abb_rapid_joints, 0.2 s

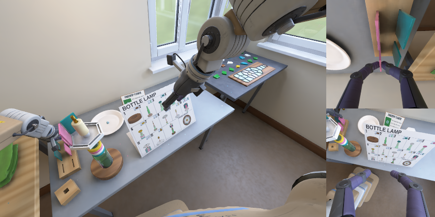R joints 136 33 -106 130 -65 11 -105, 380 -167 390, 38 18 -91, 42 -91 0, 46, tips 0 -31 146, 0 31 147. L joints 79 15 -120 34 -41 -1 46, 626 347 92, 45 13 -88, -27 96 0, 0, tips 0 8 146, 0 -8 146. Torso joints 505. Base. Head -20 45. Camera 99 -28 677, 66 -24 -71, -34 -94 0
T_ROB_R: MoveAbsJ [136.0,33.1,-105.9,129.8,-65.3,10.6,-105.1], vmax, fine, tool0;
T_ROB_R: g_MoveTo 45.8;
T_ROB_R: Set_thumb [0.0,-31.5,146.1];
T_ROB_R: Set_index [0.0,31.0,146.5];
T_ROB_L: MoveAbsJ [79.4,15.3,-119.5,33.8,-40.6,-0.7,45.8], vmax, fine, tool0;
T_ROB_L: g_MoveTo 0.0;
T_ROB_L: Set_thumb [0.0,7.7,145.6];
T_ROB_L: Set_index [0.0,-7.6,146.3];
Set_torso [505.0];
Set_base [0.0,0.0,0.0];
Set_head [-19.9,44.9];

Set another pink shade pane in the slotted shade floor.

T_ROB_R: MoveAbsJ [135.8,33.1,-105.9,130.0,-65.3,10.4,-105.0], vmax, fine, tool0;
T_ROB_R: g_MoveTo 45.9;
T_ROB_R: Set_thumb [0.0,-31.3,146.1];
T_ROB_R: Set_index [0.0,31.8,146.4];
T_ROB_L: MoveAbsJ [85.4,19.4,-120.6,45.1,-42.7,-2.8,49.4], vmax, fine, tool0;
T_ROB_L: Set_thumb [0.0,-3.0,140.8];
T_ROB_L: Set_index [0.0,8.3,138.5];
Set_torso [506.3];
Set_base [0.0,0.1,0.0];
Set_head [-19.8,44.9];
